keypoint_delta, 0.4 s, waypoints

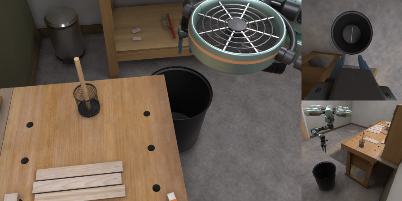R 159 1058 1132, 0 100 1, 99 0 16, 40. Camera 1858, 0 79 62, 100 1 0

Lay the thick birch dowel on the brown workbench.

R500405500
